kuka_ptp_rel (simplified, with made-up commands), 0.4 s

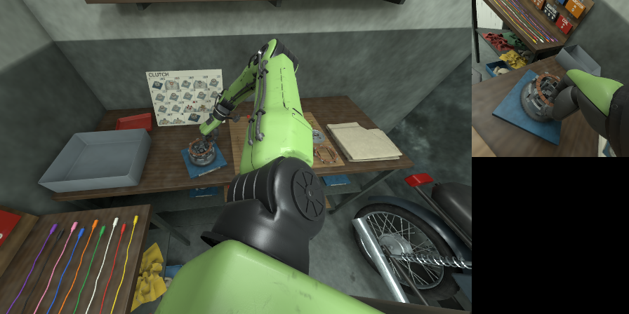R joints -54 106 75 43 67, 407 -502 100, 2 2 -100, 66 75 2, 3, tips 16 35 124, 16 61 125, 7 45 63, -10 43 55. Torso joints 765. Base. Head -66 52. Camera 81 -69 663, 25 -56 -79, -91 -41 0

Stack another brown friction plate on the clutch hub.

PTP_REL {A1 0.28, A2 0.10, A3 -0.16, A4 0.36, A5 0.22}
GRIP(0.0)
SET_torso({t1 -10.8})
